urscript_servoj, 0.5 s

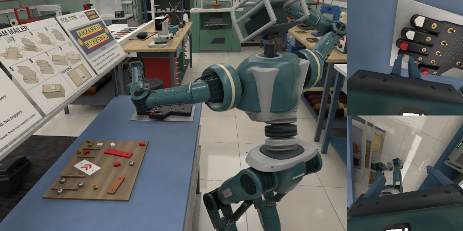R joints 148 67 -107 112 -54 115 -130, 312 -310 321, 0 0 -100, 0 -100 0, 110. L joints 69 48 -55 73 71 -104 -16, 542 374 60, -1 1 -100, -56 -83 0, 17. Torso joints 320. Base. Camera -787 800 646, 82 -38 -43, -44 -90 -5
servoj([2.5889, 1.1616, -1.8683, 1.9563, -0.9360, 2.0043, -2.2627]) # right
rq_move(0) # right
servoj([1.2037, 0.8366, -0.9682, 1.2731, 1.2313, -1.8094, -0.2738]) # left
rq_move(216) # left
set_torso([0.320])
set_base([0.000, 0.000, 0.0000])

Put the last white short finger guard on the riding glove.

servoj([1.1834, 0.8363, -0.9707, 1.2702, 1.2250, -1.7877, -0.2769]) # left
rq_move(234) # left
set_base([0.000, 0.000, -0.0001])
